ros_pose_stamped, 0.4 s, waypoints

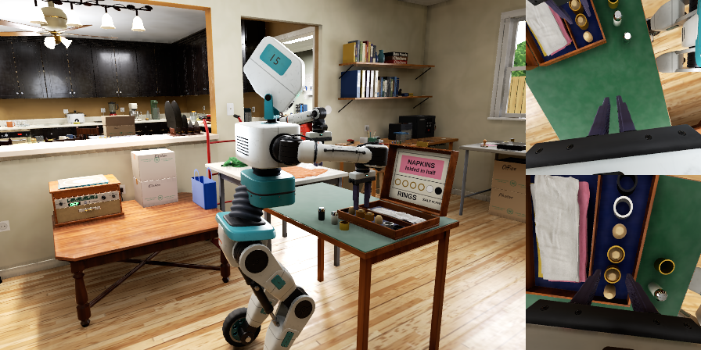R 480 -85 74, 0 0 -100, -98 -20 0, 58. L 398 183 238, 0 0 -100, -100 0 0, 16. Base. Camera -496 -1417 578, 34 92 -21, 94 -35 -2
right_pose: {position: {x: 0.4799, y: -0.0845, z: 0.0736}, orientation: {x: 0.774, y: -0.633, z: 0.002, w: 0.001}}
right_gripper: {position: 0.0584}
left_pose: {position: {x: 0.3985, y: 0.1829, z: 0.2378}, orientation: {x: -0.706, y: 0.708, z: 0.000, w: 0.001}}
left_gripper: {position: 0.0158}
base: {forward: 0.0000, left: 0.0000, turn_left: 0.000}

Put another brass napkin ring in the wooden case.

right_pose: {position: {x: 0.4289, y: -0.1090, z: 0.0924}, orientation: {x: 0.773, y: -0.634, z: 0.002, w: 0.000}}
left_pose: {position: {x: 0.3985, y: 0.1831, z: 0.2378}, orientation: {x: -0.707, y: 0.707, z: 0.000, w: 0.002}}
